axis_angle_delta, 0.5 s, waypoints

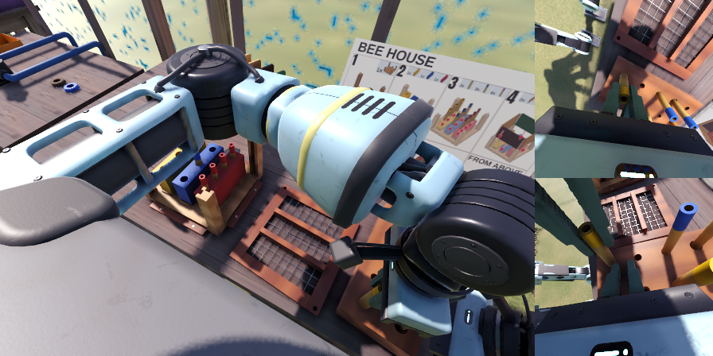R 358 -95 57, 8 77 -63, 99 -10 1, 14. L 338 -67 110, 0 1 -100, 99 16 0, 17. Base. Head 29 52. Camera 187 37 482, 55 30 -78, 48 -88 0

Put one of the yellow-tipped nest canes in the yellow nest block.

right position: -0.1 -0.3 -1.6; rotation: -0.93 0.36 0.00 2.3
left position: 0.1 0.0 0.9; rotation: -0.02 -0.99 -0.17 0.3; gripper: 0.0
base: 0.0 0.0 0.0
